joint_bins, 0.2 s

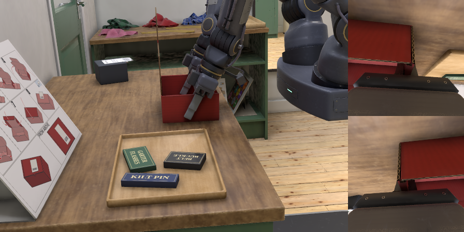R joints -15 45 -4 123 58 -25 -53, 472 -120 27, 49 0 -87, 0 100 0, 9. L joints -15 45 -3 122 59 -25 -54, 473 115 26, 49 -1 -87, 0 100 -1, 10. Torso joints 489. Base. Camera 540 1277 407, -2 -95 -31, -100 4 -6

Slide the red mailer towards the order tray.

128 128 128 128 128 128 128 94 130 128 130 128 124 126 131 115 128 128 128 128
